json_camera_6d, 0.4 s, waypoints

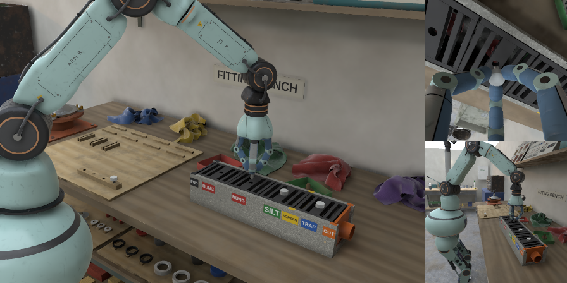R 106 68 1124, -2 93 38, 80 24 -54, 14, tips 0 -15 146, 14 8 146, -12 7 146. Base. Camera 616, 2 -93 -37
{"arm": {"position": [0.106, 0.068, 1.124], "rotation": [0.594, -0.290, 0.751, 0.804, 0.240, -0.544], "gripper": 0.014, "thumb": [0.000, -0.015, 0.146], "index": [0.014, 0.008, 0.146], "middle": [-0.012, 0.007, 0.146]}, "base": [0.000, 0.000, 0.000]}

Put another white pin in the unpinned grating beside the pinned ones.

{"arm": {"position": [0.104, 0.087, 1.131], "rotation": [0.594, -0.300, 0.747, 0.804, 0.226, -0.549], "gripper": 0.000, "thumb": [0.000, -0.001, 0.139], "index": [-0.005, -0.003, 0.134], "middle": [0.007, -0.003, 0.134]}, "base": [0.000, 0.000, 0.000]}
